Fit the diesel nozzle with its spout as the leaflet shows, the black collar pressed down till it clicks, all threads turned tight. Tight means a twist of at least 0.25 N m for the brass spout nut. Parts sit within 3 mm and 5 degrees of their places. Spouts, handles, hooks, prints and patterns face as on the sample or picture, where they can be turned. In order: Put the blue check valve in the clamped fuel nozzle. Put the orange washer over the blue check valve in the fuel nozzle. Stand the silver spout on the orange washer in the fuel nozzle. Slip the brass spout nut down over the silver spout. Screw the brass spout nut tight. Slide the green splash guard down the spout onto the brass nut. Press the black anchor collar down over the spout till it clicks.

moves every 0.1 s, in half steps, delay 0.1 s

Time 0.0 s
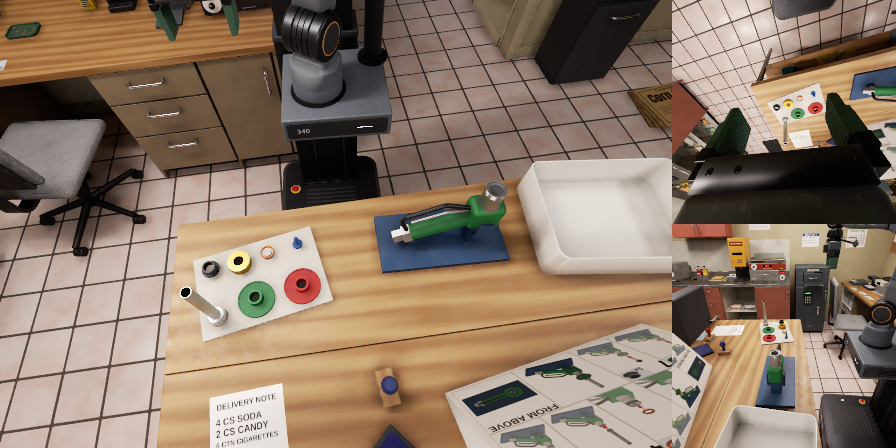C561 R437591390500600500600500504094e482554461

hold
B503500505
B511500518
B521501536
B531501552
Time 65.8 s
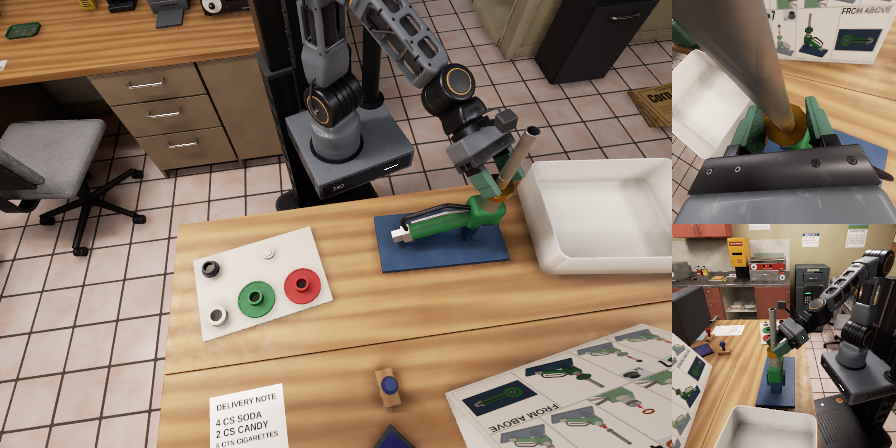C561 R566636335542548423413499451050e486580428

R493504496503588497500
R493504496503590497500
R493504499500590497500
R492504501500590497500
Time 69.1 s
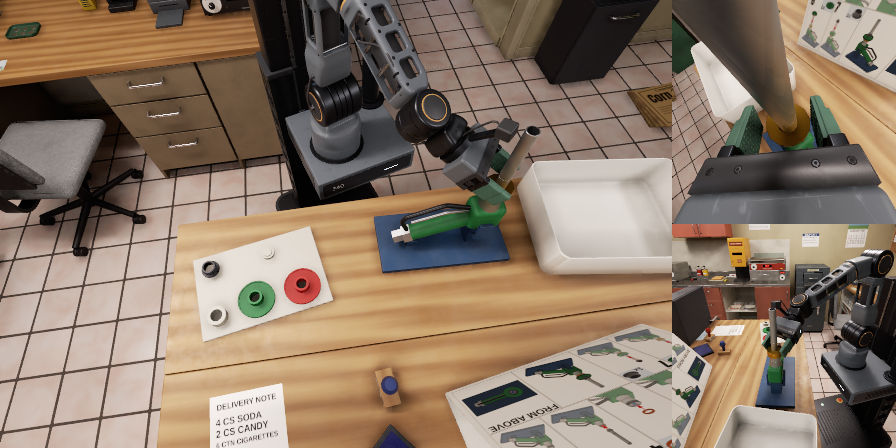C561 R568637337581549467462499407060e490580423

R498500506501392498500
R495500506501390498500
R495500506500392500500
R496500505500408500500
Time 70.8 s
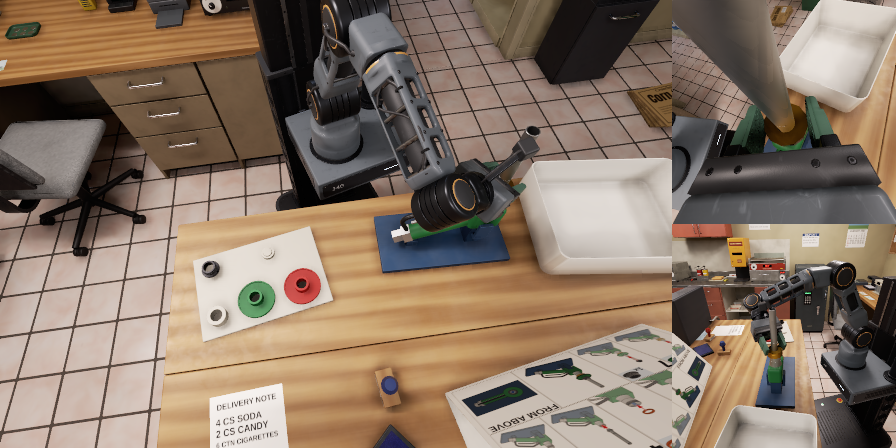C561 R567637339576548544551500414050e501587393

R504500493500590500500
R504500493500588500500
R501500493500588500500
R501500493502590501500
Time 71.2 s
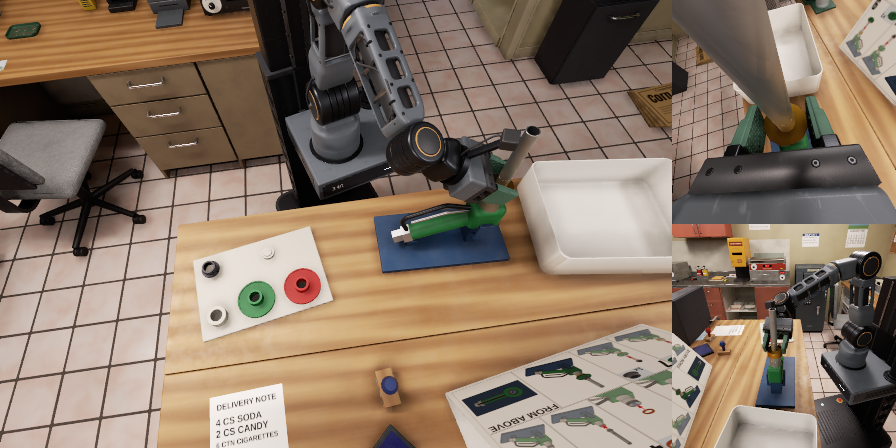C561 R567637337587548488486500401050e493580416

R498500493502590501500
R497502495500588500500
R497502495501588498500
R495502496501588498500
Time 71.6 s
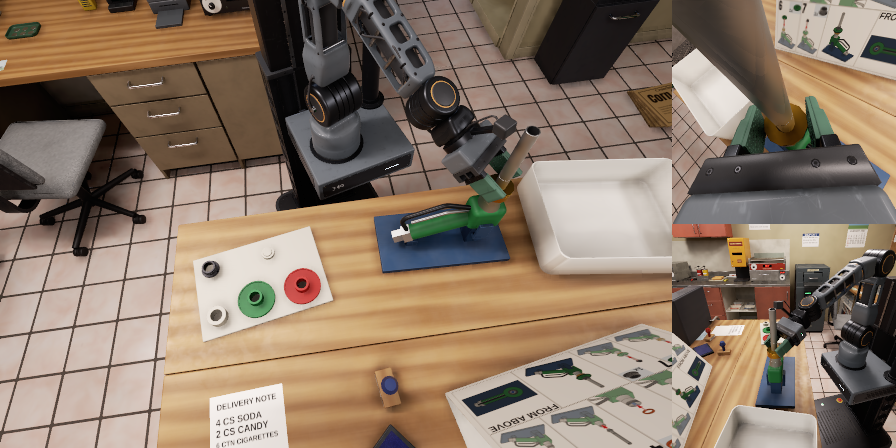C561 R567637336561548437428500431050e486580428

R495502496501588498500
R493502496501588498500
R491502498501590498500
R493502499501590498500
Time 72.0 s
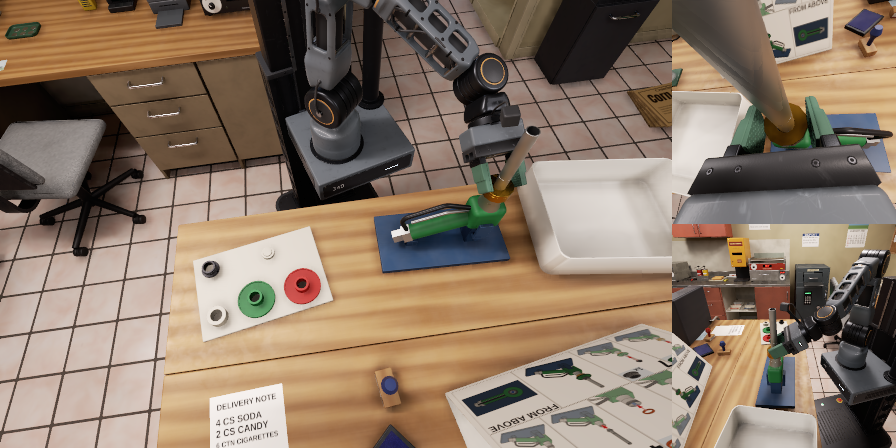C561 R565637335509548413401500490050e494580421

R492502501501590498500
R493502502501588498500
R492502504500590500500
R493502505500588500500
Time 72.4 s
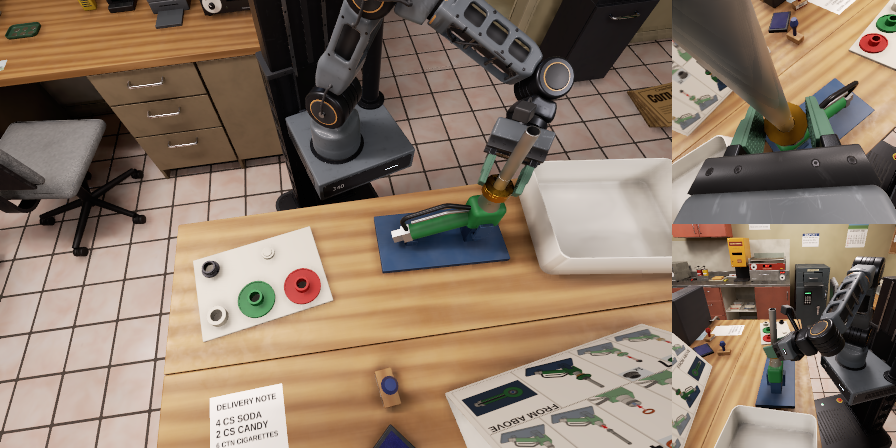C561 R563637336453548426416500554050e515585411

R495502506500574500500
R496502505500554500500
R497502503500532500500
R499502502
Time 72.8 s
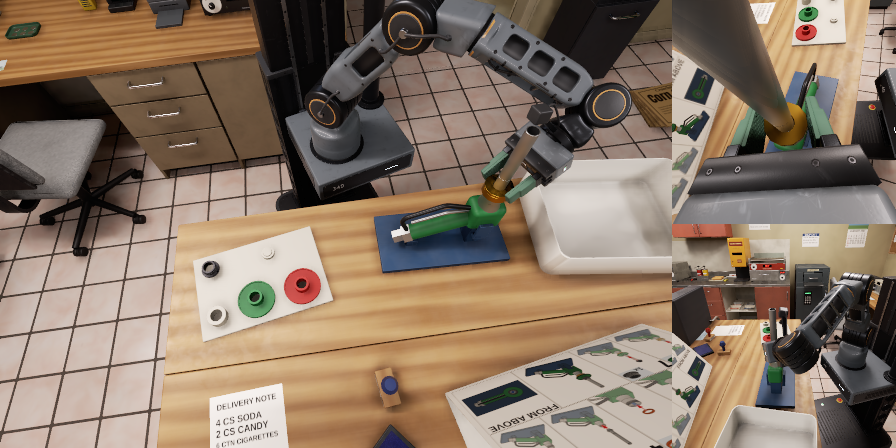C561 R562637337422548461455501589050e530596400

hold
hold
R500502500500500500510
hold
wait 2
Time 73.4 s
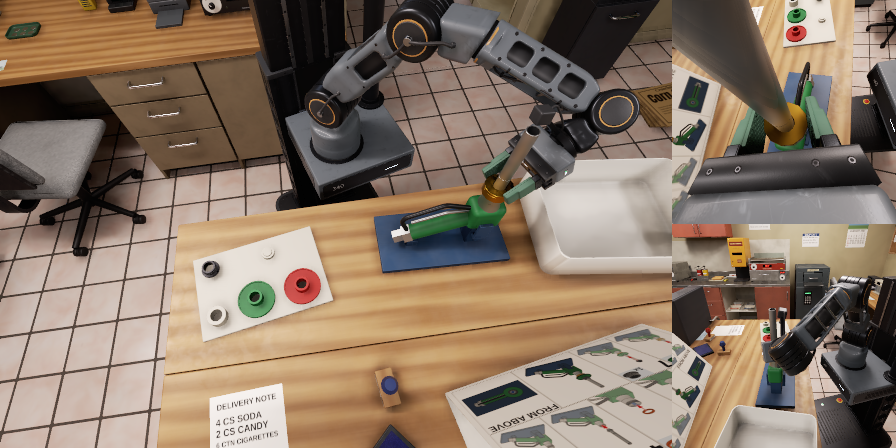C561 R562637337420548465460501592050e531597399

hold
hold
R500500500500492500500
R501500498500472500500
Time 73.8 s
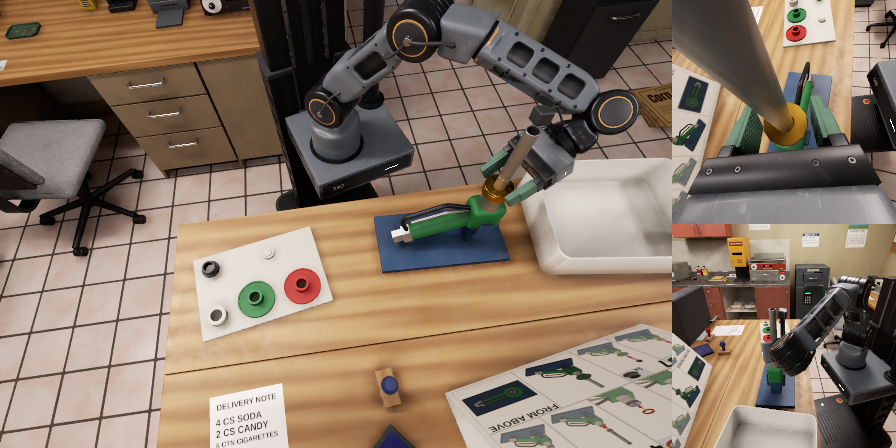C561 R562637337420548464460501591060e531597399

R503498497500446500500
R505498494500418500500
R508498494500398500500
R509498495498392499500
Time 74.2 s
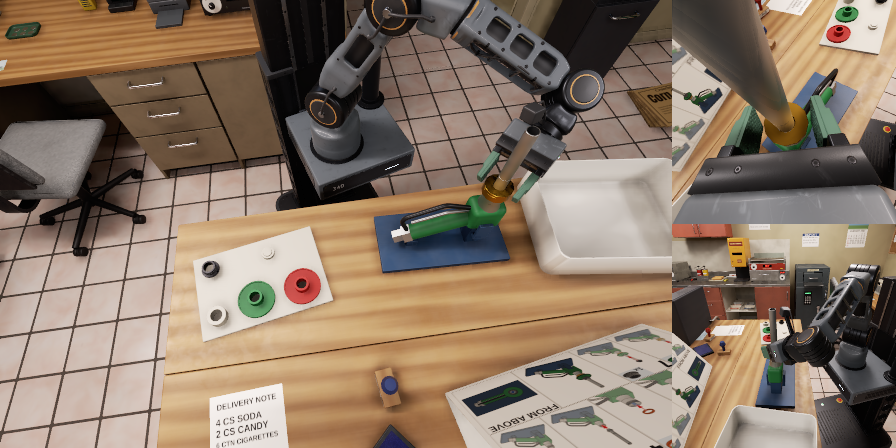C561 R563637336445548432422500563060e521589407

R510500498498390499500
R511500499500390500500
R510498500500394500500
R510498503497398500500
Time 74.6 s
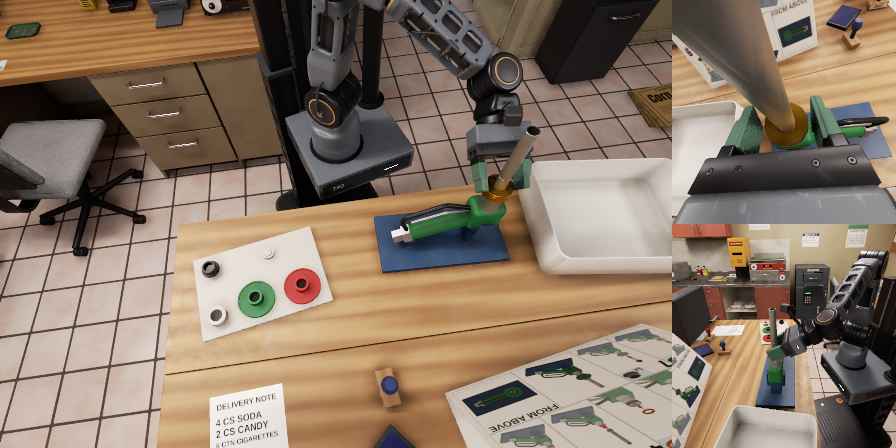C561 R565637335512549413401500487060e496580420

R509498505497404500500
R508500506500406500500
R506498505500408500500
R505496504498404499500
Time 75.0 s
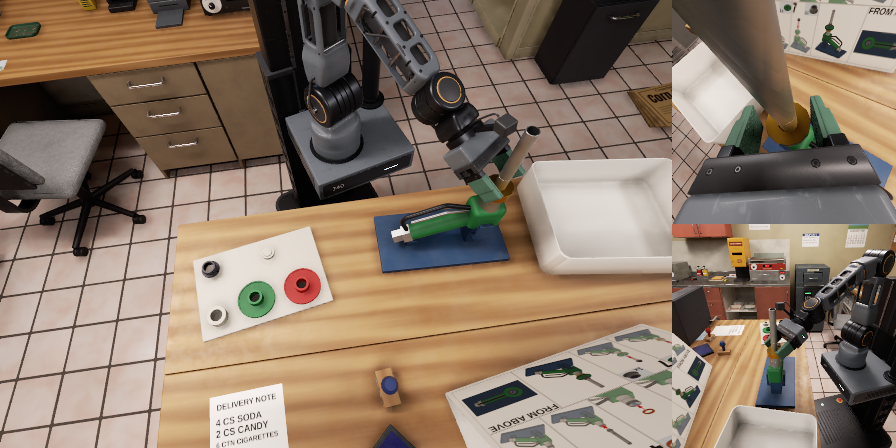C561 R567637337566548442434500425060e486580428

R503498505500400500500
R501498506500396500500
R499500507500394500500
R496500507500390500500
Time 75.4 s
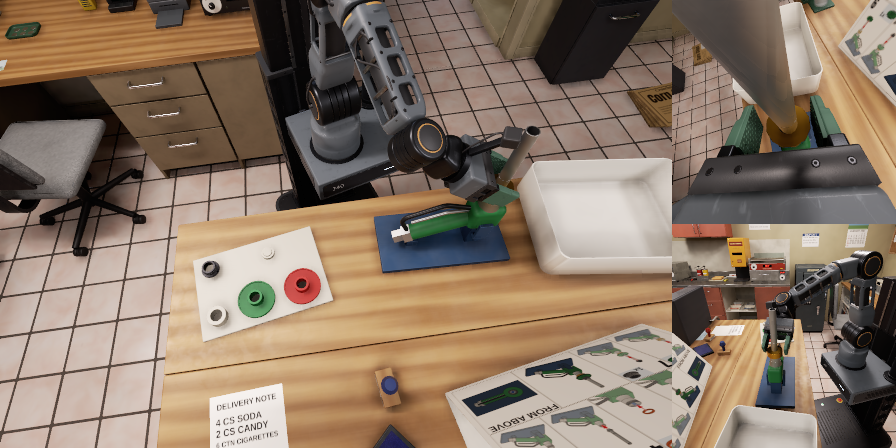C561 R568637338587548502503500400060e493581414

R495500506500390500500
R493500502500404500500
R494502501500426500500
R497500500502452501481
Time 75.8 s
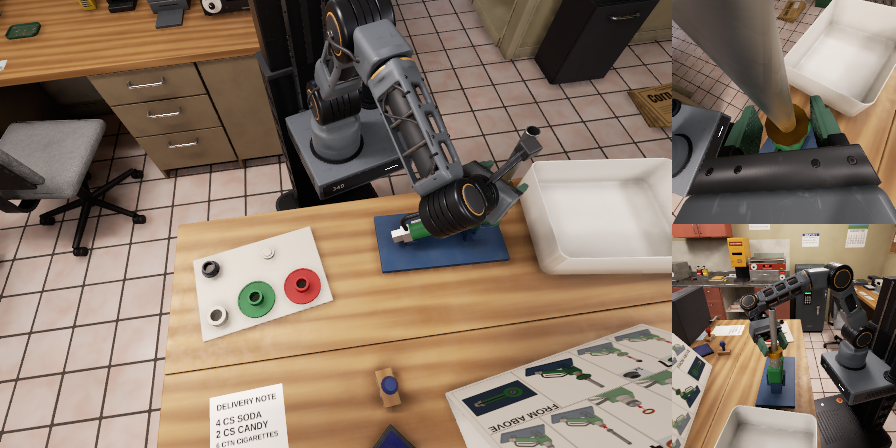C561 R567637340563549561570500428060e503590388

R500500500502478501500
hold
hold
hold
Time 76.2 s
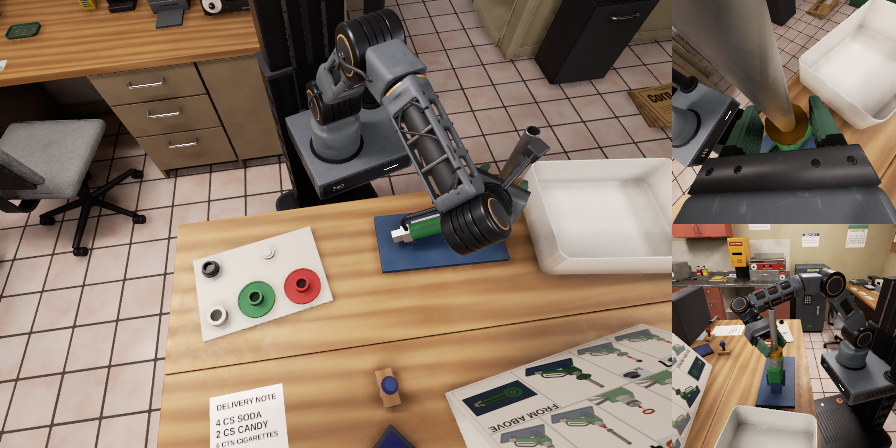C561 R566637340552549570580501440053e507595382

hold
hold
hold
R500500500500510500500
R503500500500528500500
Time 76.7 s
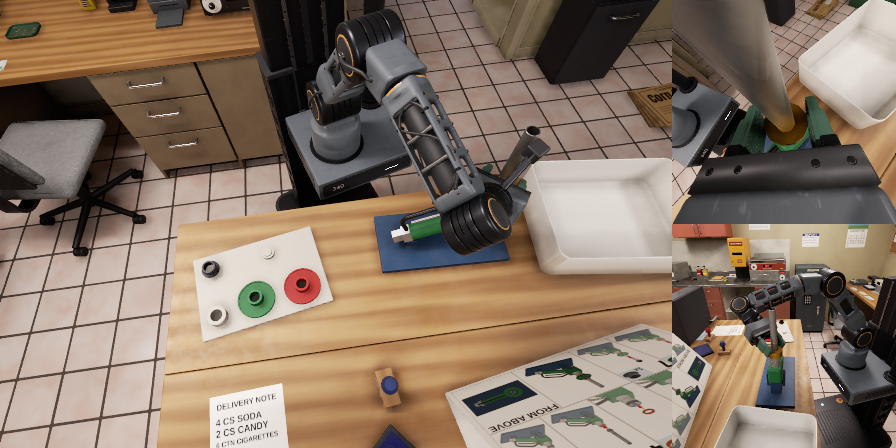C561 R567637340553549570580500440050e507595382

R504500498501550498500
R505500497501572498500
R507500495500584500500
R505500494500588500500
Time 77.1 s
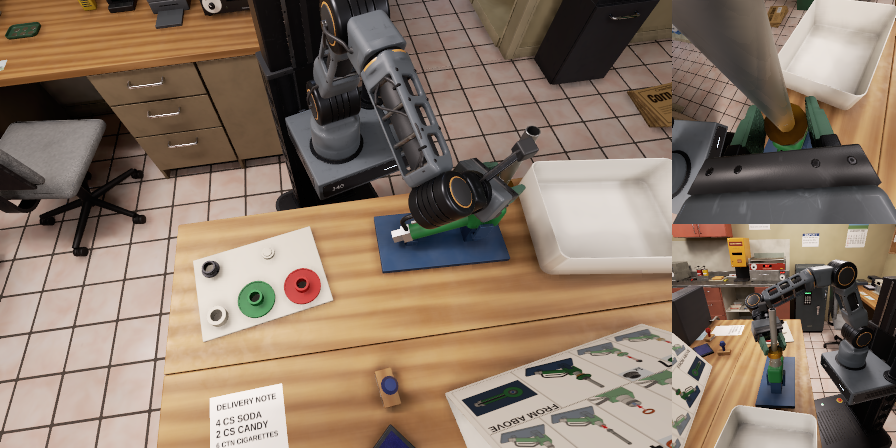C561 R567637339577548541547501412050e501588392

R505500494500588500500
R505500494500590500500
R504500493500588500500
R501502493500588500500
